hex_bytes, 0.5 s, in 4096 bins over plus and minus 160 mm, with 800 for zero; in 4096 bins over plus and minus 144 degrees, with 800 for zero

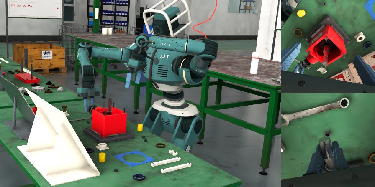R -247 577 2013, 7 99 -9, 83 0 56, 19. L -16 375 1799, -17 98 7, -38 1 -93, 110. Base. Camera 654, 1 23 97, 100 -6 0

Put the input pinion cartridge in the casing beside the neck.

71980082B800800800FFF800800800800800800000800800800
